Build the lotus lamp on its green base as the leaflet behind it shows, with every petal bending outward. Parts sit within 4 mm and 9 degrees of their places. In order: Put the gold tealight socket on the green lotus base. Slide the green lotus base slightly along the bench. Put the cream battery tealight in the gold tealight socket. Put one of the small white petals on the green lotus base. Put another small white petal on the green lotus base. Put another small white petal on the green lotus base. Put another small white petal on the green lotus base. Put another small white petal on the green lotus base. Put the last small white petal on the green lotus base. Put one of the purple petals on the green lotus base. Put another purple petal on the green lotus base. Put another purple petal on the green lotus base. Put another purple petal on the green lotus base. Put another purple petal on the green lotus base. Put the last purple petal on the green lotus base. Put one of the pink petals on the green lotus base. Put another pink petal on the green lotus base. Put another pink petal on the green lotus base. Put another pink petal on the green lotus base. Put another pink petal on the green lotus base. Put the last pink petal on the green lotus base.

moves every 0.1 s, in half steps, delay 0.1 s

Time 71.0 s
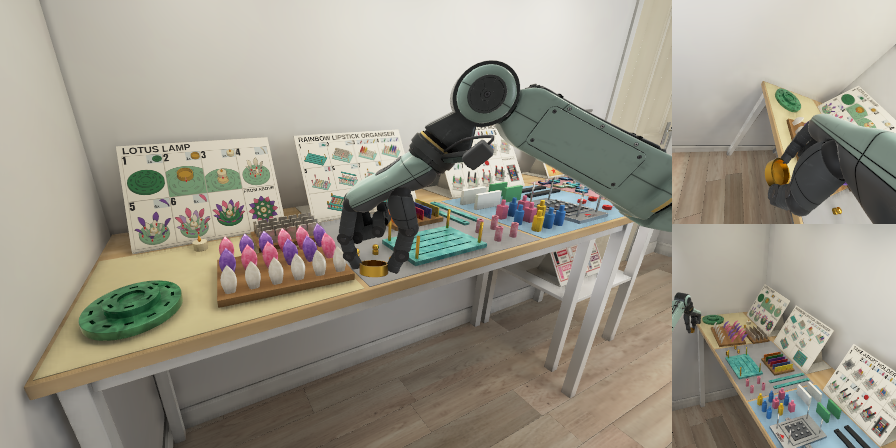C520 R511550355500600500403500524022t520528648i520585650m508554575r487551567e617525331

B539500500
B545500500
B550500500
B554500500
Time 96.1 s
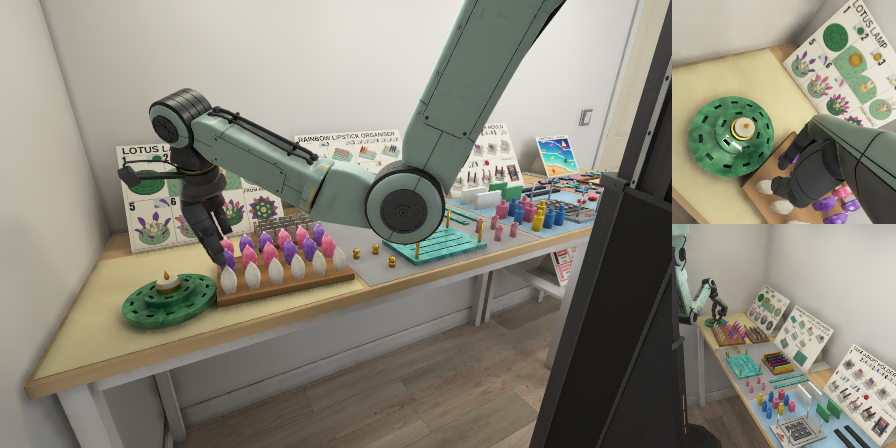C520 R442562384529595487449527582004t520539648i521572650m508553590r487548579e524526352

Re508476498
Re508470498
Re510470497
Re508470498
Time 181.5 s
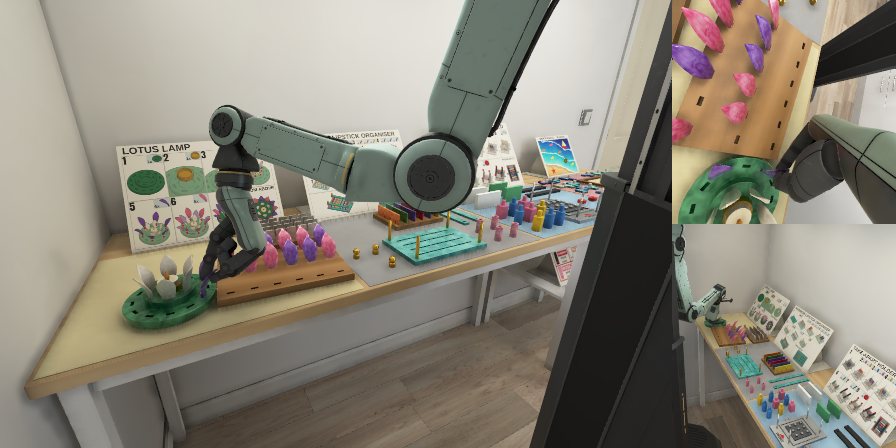C520 R442567375434572479575563479000t519546648i522564650m508554576r486551567e535516354

R500510500
R500510500
R500510500
hold
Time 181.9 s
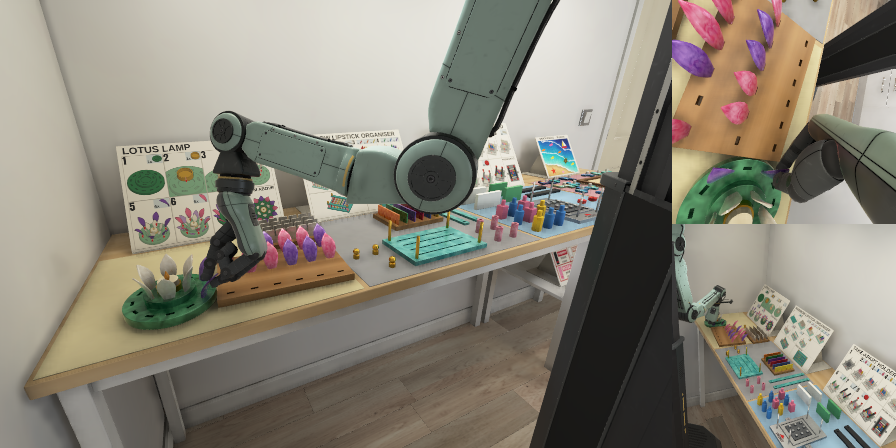C520 R442569375434572479575563480000t519546648i522564650m508554576r486551567e535516354

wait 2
Ri502492497
Rt501504499i501496499
Rt500499500i500501500
hold
Rt500499500
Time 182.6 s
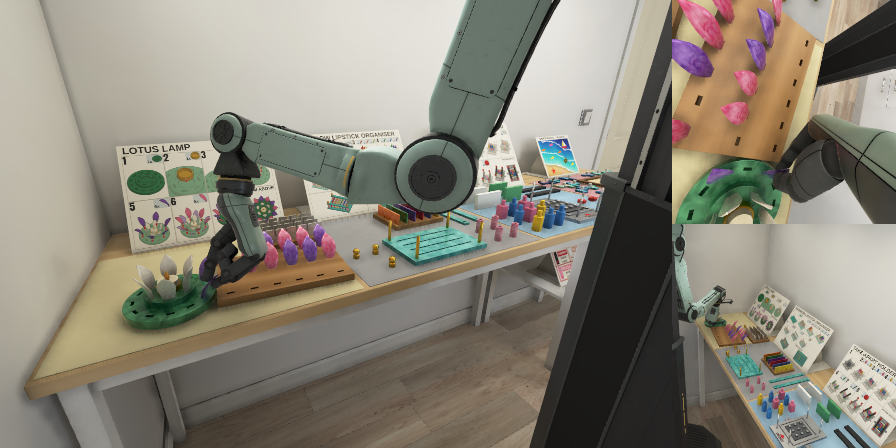C520 R442569375434572479575563480000t519544648i522565650m508554576r486551567e535516354

Rt500499500i500501500
Rt500498500i499502500
Rt500495500i499507500m500500502r500499502
Rt500495500i499507500r500498506
Rt500497500m500499508r500499506
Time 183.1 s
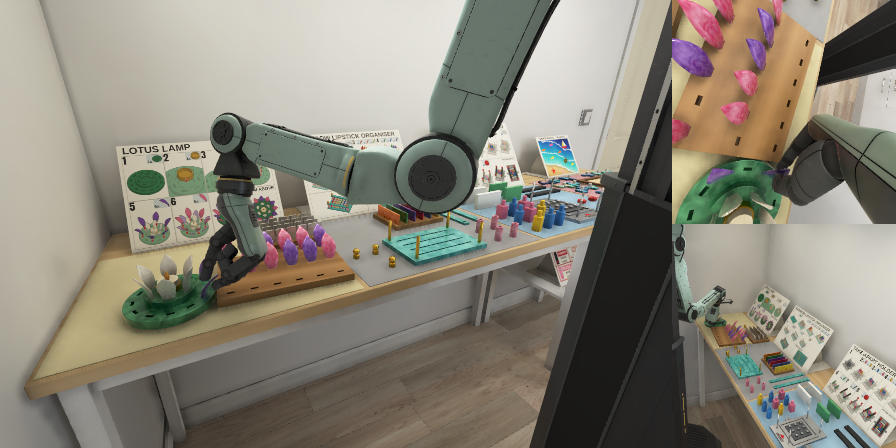C520 R442569375434572479575563480004t519540648i521571650m508554577r486550569e535516354

Rt501500500m500499505r500499507
R508492502m500499509r500499506
R516482505r500499505
R520476512502496499500m499500506r500499503
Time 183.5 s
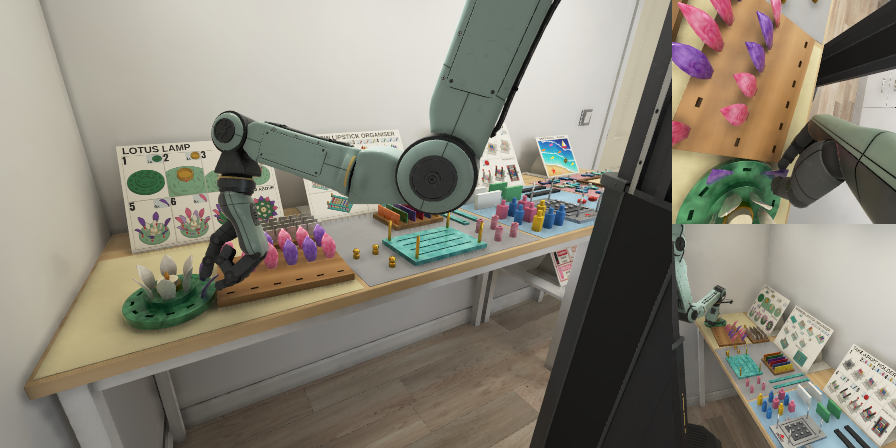C520 R444567376434572479575563480004t520539648i521573650m508552587r486549578e536517354

R516472521503490501500r500500502
R499476539506476503500
R479482562512460505500m500500501
R468490572512448505500
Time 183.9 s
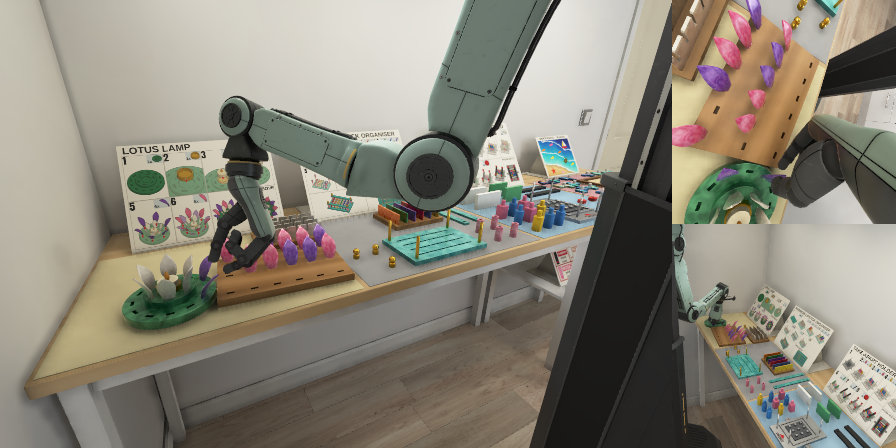C520 R444562384436571471575566497004t520540648i521573650m508552589r486549580e532515358

R469494574509442504500
R471496573506440503500
R476496565505440502500
R482498560504438498500
